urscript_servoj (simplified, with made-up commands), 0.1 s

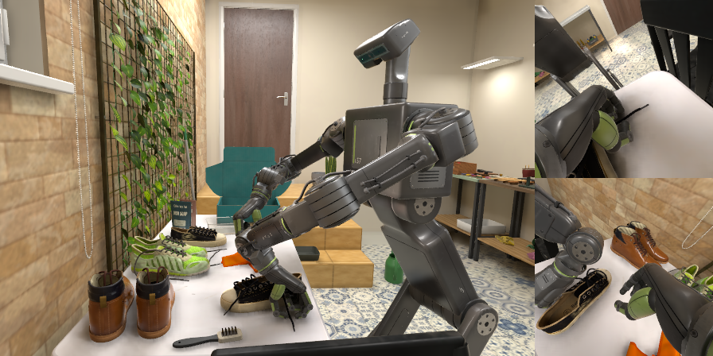R joints 35 56 -59 125 39 -53 61, 407 -123 141, -7 36 -93, 98 21 1, 5, tips 15 32 124, 15 61 125, 6 43 75, -10 40 66, -21 39 60. L joints 66 5 -110 65 97 -93 -128, 352 80 -2, 5 21 -98, 96 -27 -1, 6, tips 18 -31 106, 18 -63 108, 7 -43 74, -10 -40 66, -22 -39 60. Torso joints 452. Base. Camera 643 811 467, -29 -95 -13, -96 29 2
right: servoj([0.6180, 0.9765, -1.0313, 2.1777, 0.6797, -0.9271, 1.0645])
right: rq_move(242)
right: set_thumb([0.015, 0.032, 0.124])
right: set_index([0.015, 0.061, 0.125])
right: set_middle([0.006, 0.043, 0.075])
right: set_ring([-0.010, 0.040, 0.066])
right: set_little([-0.021, 0.039, 0.060])
left: servoj([1.1453, 0.0791, -1.9283, 1.1299, 1.7011, -1.6316, -2.2415])
left: rq_move(238)
left: set_thumb([0.018, -0.031, 0.106])
left: set_index([0.018, -0.063, 0.108])
left: set_middle([0.007, -0.043, 0.074])
left: set_ring([-0.010, -0.040, 0.066])
left: set_little([-0.022, -0.039, 0.060])
set_torso([0.452])
set_base([0.000, 0.000, 0.0000])

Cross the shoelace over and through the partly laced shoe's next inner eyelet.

right: set_index([0.016, 0.061, 0.125])
right: set_ring([-0.009, 0.040, 0.066])
left: servoj([1.1361, 0.0743, -1.9298, 1.1152, 1.6953, -1.6256, -2.2495])
left: rq_move(237)
left: set_index([0.018, -0.062, 0.107])
left: set_ring([-0.010, -0.040, 0.067])
set_base([0.000, 0.000, 0.0002])
